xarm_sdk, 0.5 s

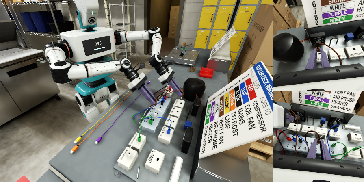R 614 23 136, 66 20 -72, 29 -96 1, 15. L 677 211 124, 66 20 -72, 28 -96 -1, 15. Base. Camera 971 -449 599, -60 58 -55, 71 71 -3
right.set_servo_cartesian([613.6, 23.3, 136.4, 179.5, -43.8, 17.2])
right.set_gripper_position(98)
left.set_servo_cartesian([677.1, 211.4, 124.2, -179.0, -43.6, 15.8])
left.set_gripper_position(98)
base.move(0.0, 0.0, 0.0)

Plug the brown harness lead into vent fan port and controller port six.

right.set_servo_cartesian([613.8, 22.3, 101.1, 179.8, -45.0, 16.4])
right.set_gripper_position(0)
left.set_servo_cartesian([680.8, 212.9, 99.5, -179.9, -44.3, 16.8])
left.set_gripper_position(0)
